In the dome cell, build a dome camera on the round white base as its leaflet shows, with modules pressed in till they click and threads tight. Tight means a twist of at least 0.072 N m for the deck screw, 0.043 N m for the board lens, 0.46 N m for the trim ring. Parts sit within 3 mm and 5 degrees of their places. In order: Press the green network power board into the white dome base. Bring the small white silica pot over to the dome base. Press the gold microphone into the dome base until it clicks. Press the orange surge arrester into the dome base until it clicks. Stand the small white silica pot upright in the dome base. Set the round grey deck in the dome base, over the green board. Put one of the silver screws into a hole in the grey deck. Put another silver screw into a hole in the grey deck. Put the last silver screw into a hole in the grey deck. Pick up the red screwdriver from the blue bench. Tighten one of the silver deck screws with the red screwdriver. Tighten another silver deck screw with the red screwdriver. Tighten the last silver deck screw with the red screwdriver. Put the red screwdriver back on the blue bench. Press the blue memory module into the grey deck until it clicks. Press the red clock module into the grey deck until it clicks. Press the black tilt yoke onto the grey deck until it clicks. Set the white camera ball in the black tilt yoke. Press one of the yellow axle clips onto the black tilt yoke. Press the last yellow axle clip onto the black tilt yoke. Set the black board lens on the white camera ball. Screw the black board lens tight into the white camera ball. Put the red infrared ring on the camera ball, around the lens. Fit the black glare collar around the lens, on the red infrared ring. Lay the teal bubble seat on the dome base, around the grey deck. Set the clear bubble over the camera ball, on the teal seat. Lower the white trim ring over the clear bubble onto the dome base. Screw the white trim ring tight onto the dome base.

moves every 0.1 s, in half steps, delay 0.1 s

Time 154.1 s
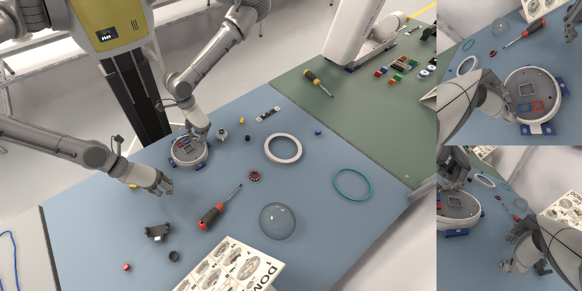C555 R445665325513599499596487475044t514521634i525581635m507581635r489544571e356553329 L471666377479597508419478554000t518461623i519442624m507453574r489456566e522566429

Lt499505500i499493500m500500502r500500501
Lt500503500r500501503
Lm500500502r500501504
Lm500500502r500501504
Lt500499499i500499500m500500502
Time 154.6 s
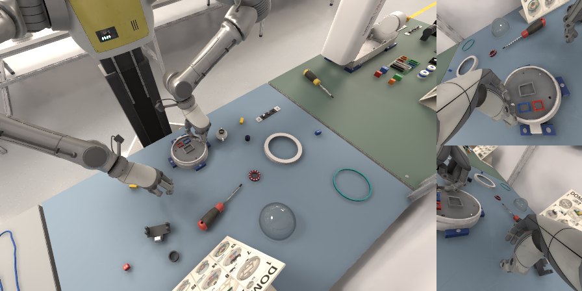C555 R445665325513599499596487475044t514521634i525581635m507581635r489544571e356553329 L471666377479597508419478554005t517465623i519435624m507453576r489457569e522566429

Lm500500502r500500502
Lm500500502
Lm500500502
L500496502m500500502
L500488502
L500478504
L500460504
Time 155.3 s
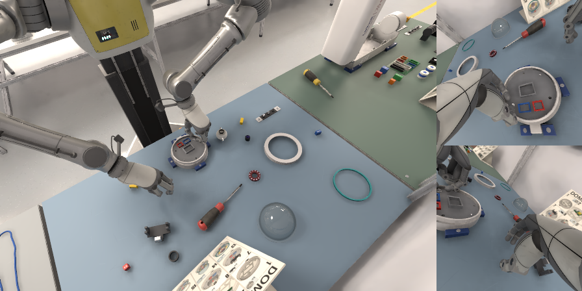C555 R445665325513599499596487475044t514521634i525581635m507581635r489544571e356553329 L471665377479597508419478554004t517464622i519434624m507453580r489457571e522565429

L500444502
L500444502
L498454502
L498474504
L500488502
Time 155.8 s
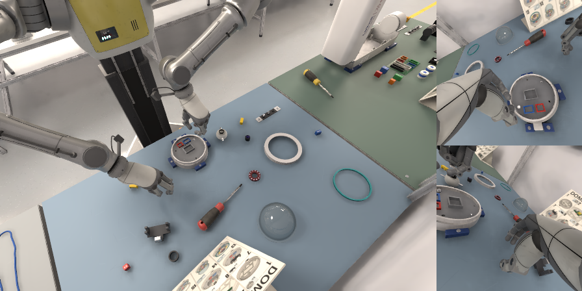C555 R445665325513599499596487475044t514521634i525581635m507581635r489544571e356553329 L471653377479597508419478554004t517464622i519434624m507453580r489457571e523557431

hold
hold
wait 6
Lt501495501i499493502m499500504
Lt504477502i498467507m498493527r500501514
Lt509451494i500438499m496453554r497481546
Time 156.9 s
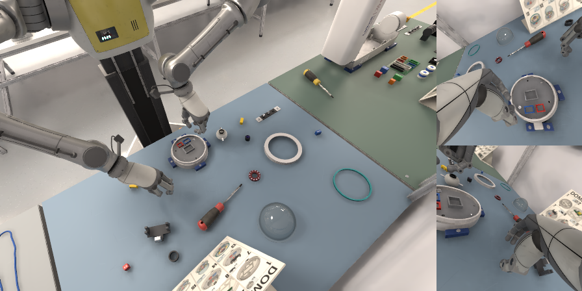C555 R445665325513599499596487475044t514521634i525581635m507581635r489544571e356553329 L471652377479597508419478554004t517463622i518433624m507453581r489457571e523556431

Lt511443483i509425481m497396535r493429555
Lt509455478i509446476m497392502r492395524
Li510474482m503428477r495410491
Lt502492493i505494494m502484490
Li500506507m502504503
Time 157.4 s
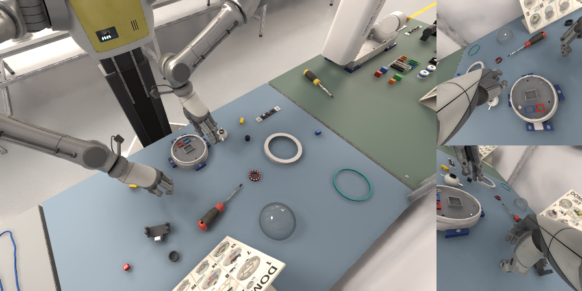C555 R445665325513599499596487475044t514521634i525581635m507581635r489544571e356553329 L471652377479597508419478554039t529400606i526348608m502342617r481360620e523556431

Lt498510501i492535525m500539520r500512509
Lt496526496i490571531m500588505r503561519
Lt494546486i493582520m502601468r507600491
Lt495543482i498565503m503570449r507587453
Lt497526482i501534497r508545444
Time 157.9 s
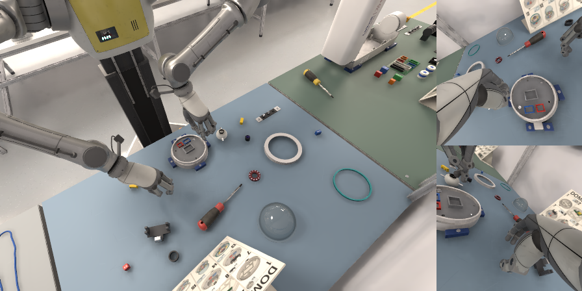C555 R445665325513599499596487475044t514521634i525581635m507581635r489544571e356553329 L471652377479597508419478554000t525425605i517408639m504428624r481411628e523556431

Li501514497m501504486r503510468
Lt500504498i500506498m500501494r500502490
Lt500502499i500505499m500500496r500500497
L498500502498510498500i500505499
L496502504498522496500r500500499
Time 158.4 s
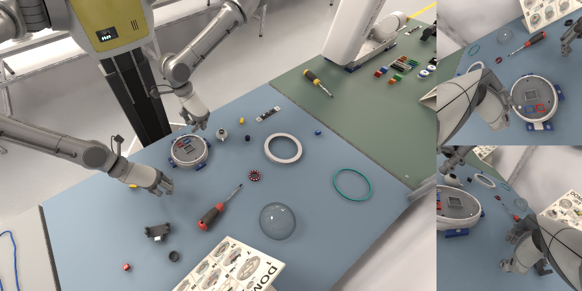C555 R445665325513599499596487475044t514521634i525581635m507581635r489544571e356553329 L471652377479597508419478554000t523451587i518446635m506453581r490457572e523556431

L492502506496540492500i500501500
L490504508492554488500e502484504
L488506508488562486500e504480506
L488506508488564488500
L488504510488560490500
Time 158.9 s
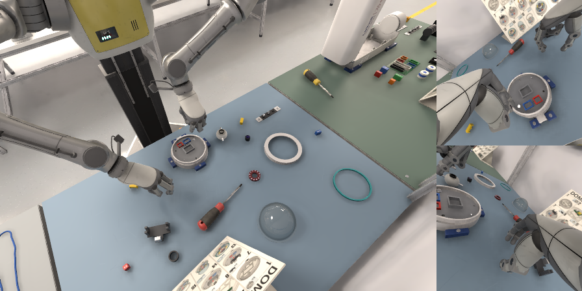C555 R445665325513599499596487475044t514521634i525581635m507581635r489544571e356553329 L469653378491599509444487582000t523452587i519448634m506453581r489457571e523553431

L490504510488552494500
L494504508490542496500
L496504506492532498500
L496500506494522498500
L498500504496514500500
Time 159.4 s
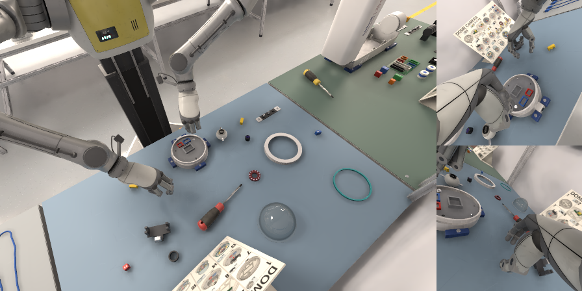C555 R445665325513599499596487475044t514521634i525581635m507581635r489544571e356553329 L467655379499600502484498599000t523452587i519448634m506453581r489457571e526551435

L498506502498508500500
L498512502
L500516502
L500518502
L500518504
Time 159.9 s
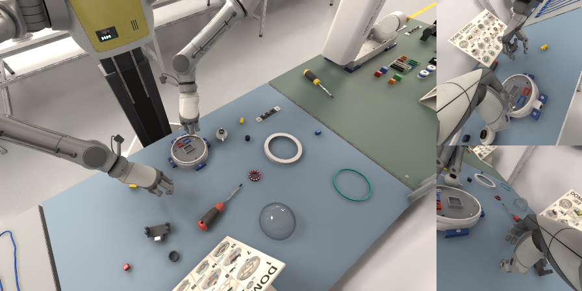C555 R445665325513599499596487475044t514521634i525581635m507581635r489544571e356553329 L467657379500600500491500600000t523452587i519448634m506453581r489457571e527553436

L500516504
L500512502
L498508502
L498506502
hold
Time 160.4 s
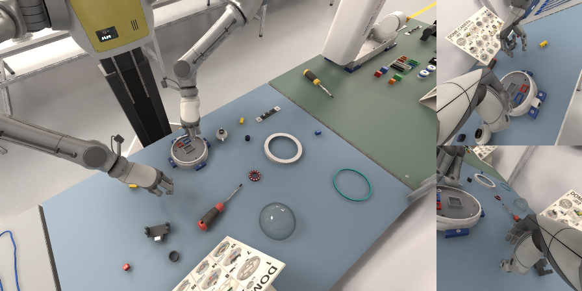C555 R445665325513599499596487475044t514521634i525581635m507581635r489544571e356553329 L467661379500600500491500600000t523452587i519448634m506453581r489457571e527557435

L500502502
hold
L502502502
hold
L504500502
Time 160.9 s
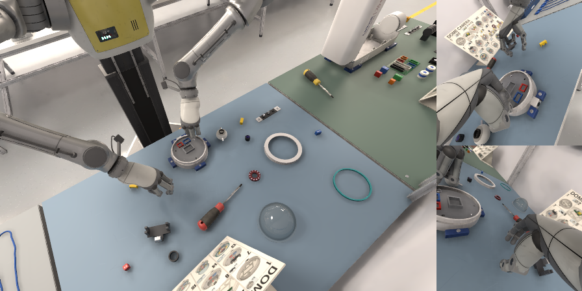C555 R445665325513599499596487475044t514521634i525581635m507581635r489544571e356553329 L467662379500600500491500600000t523452587i519448634m506453581r489457571e527558435

hold
L504498504
hold
L502496502
L502496502
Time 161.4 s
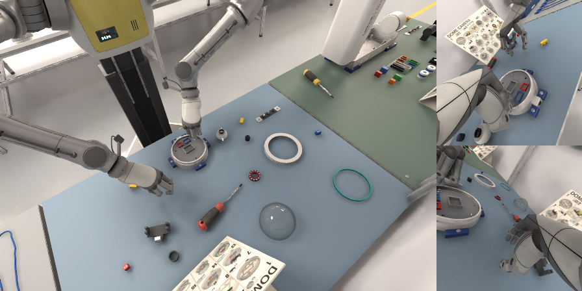C555 R445665325513599499596487475044t514521634i525581635m507581635r489544571e356553329 L468662379500600500491500600000t523452587i519448634m506453581r489457571e527557436

L504496502
L504496502
hold
L502496502
L502496502
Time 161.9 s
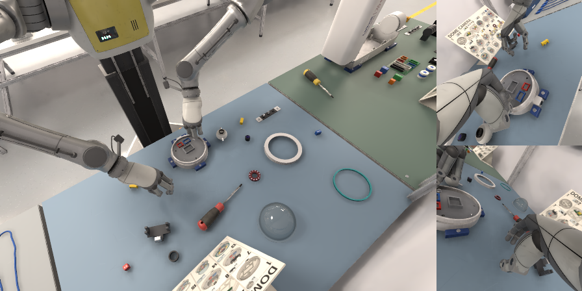C555 R445665325513599499596487475044t514521634i525581635m507581635r489544571e356553329 L469662379500600500491500600000t523452587i519448634m506453581r489457571e527557436

L504498502
L504498502
hold
L502498502
L504498502
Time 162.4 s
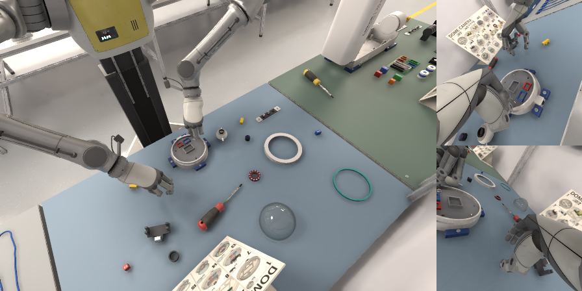C555 R445665325513599499596487475044t514521634i525581635m507581635r489544571e356553329 L470661379500600500491500600000t523452587i519448634m506453581r489457571e528556437

hold
L502500502
L502500502
L502498504
L498480504
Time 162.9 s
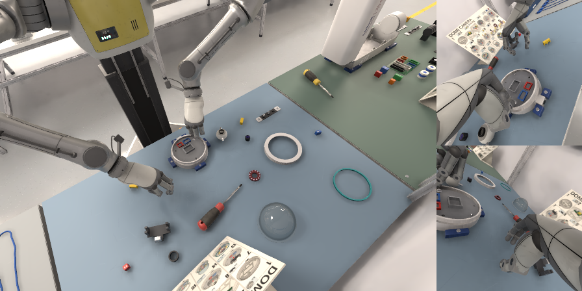C555 R445665325513599499596487475044t514521634i525581635m507581635r489544571e356553329 L471661379500600500491500600000t523452587i519448634m506453581r489457571e528556437

L496460502
L496454502
L498464504
L498480502
hold
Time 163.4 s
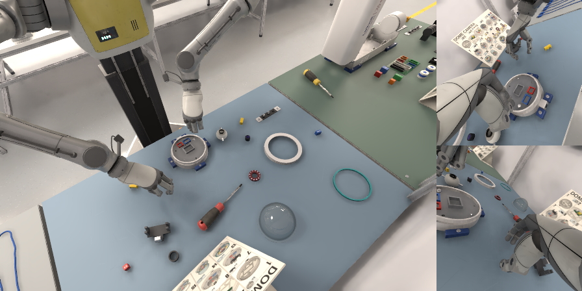C555 R445665325513599499596487475044t514521634i525581635m507581635r489544571e356553329 L470654379500600500491500600000t523452587i519448634m506453581r489457571e528550439

hold
L500498502
hold
hold
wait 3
L492516500e492514486
